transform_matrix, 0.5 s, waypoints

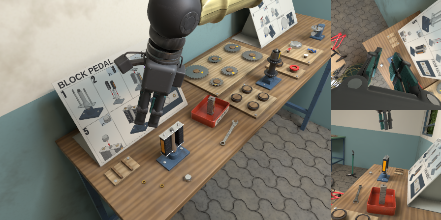R 734 -68 296, 27 9 -96, 34 -94 1, 32. Camera 525 294 667, 31 -68 -66, -93 -37 -6
matrix: 0.901 0.337 0.273 0.734 0.325 -0.941 0.089 -0.068 0.287 0.009 -0.958 0.296; gripper: 0.032

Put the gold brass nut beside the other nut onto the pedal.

matrix: 0.600 0.799 0.049 0.730 0.796 -0.602 0.060 -0.051 0.077 0.003 -0.997 0.133
